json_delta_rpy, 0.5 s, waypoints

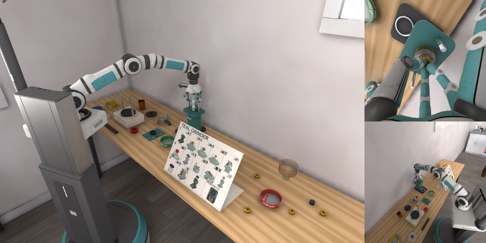R 631 -459 210, 1 -1 -100, 60 -80 1, 6, tips 0 -11 146, 113 -37 129, 7 8 147, -7 9 147, -113 -36 129. Base. Camera -812 -1011 983, 79 35 -51, 39 -92 -4

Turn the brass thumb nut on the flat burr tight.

{"arm": {"position": {"x": 0.6, "y": 0.5, "z": 1.6}, "rotation": {"roll": 0.5, "pitch": 0.1, "yaw": -27.1}, "thumb": {"thumb_x": 0.0, "thumb_y": -1.2, "thumb_z": 1.2}, "index": {"index_x": 0.0, "index_y": 0.1, "index_z": 0.1}, "middle": {"middle_x": -0.7, "middle_y": 1.0, "middle_z": 0.0}, "ring": {"ring_x": 1.8, "ring_y": 0.7, "ring_z": -0.2}, "little": {"little_x": -0.5, "little_y": -0.5, "little_z": -0.4}}, "base": {"forward": -0.2, "left": -0.1, "turn_left": 0.0}}
